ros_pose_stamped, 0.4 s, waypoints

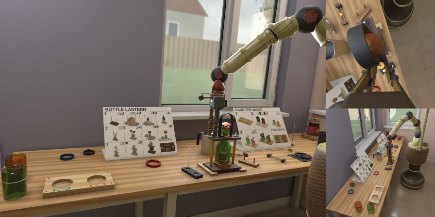R 413 479 205, 0 0 -100, -96 26 0, 25. Base. Camera -541 1095 486, 93 -33 -16, -33 -94 6
pose: {position: {x: 0.4132, y: 0.4794, z: 0.2052}, orientation: {x: -0.607, y: 0.795, z: 0.002, w: 0.001}}
gripper: {position: 0.0255}
base: {forward: 0.0000, left: 0.0000, turn_left: 0.000}

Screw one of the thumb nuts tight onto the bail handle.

pose: {position: {x: 0.4130, y: 0.4790, z: 0.2053}, orientation: {x: -0.843, y: 0.537, z: 0.000, w: 0.002}}
gripper: {position: 0.0375}
